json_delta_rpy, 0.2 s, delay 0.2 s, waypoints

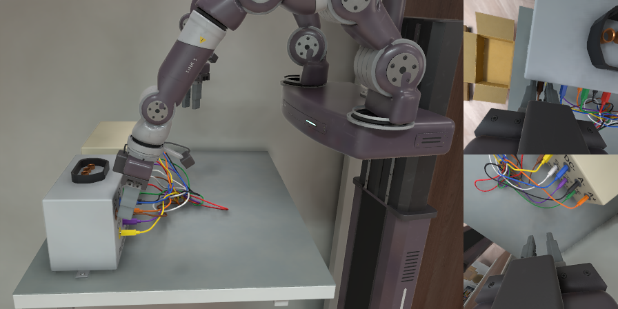R 361 -307 235, 3 3 -100, 72 -70 0, 25. L 561 119 126, 29 -5 -96, -16 -99 1, 20. Base. Camera 560 895 524, -25 -91 -34, -97 25 4

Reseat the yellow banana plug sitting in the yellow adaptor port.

{"right": {"position": {"x": 1.0, "y": 0.0, "z": -0.3}}, "left": {"position": {"x": -15.6, "y": -1.1, "z": 25.1}, "rotation": {"roll": -0.6, "pitch": -4.7, "yaw": 0.5}, "grip": 0.07}, "base": {"forward": -0.6, "left": 0.1, "turn_left": 0.0}}
